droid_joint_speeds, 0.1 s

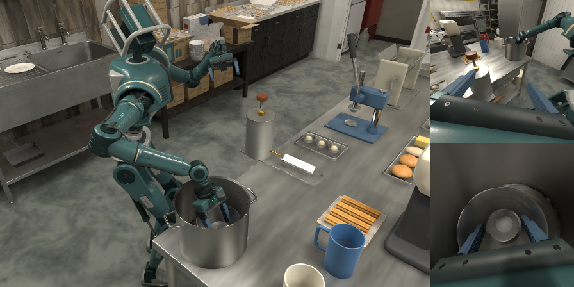R joints 60 105 -82 106 -111 50 53, 341 -606 61, 32 -28 -90, -64 -76 1, 78. L joints 45 37 -17 119 -75 75 -38, 405 76 326, 9 -94 -32, -97 -1 -23, 110. Torso joints 439. Camera 297 -1434 925, 3 84 -54, 100 -4 -1

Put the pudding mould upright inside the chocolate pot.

[0.13, 0.21, 0.44, 0.15, 0.33, 0.48, -0.28, 0.29, 0.00, 0.00, 0.00, 0.00, 0.00, 0.00, 0.00, 0.00, 0.000]
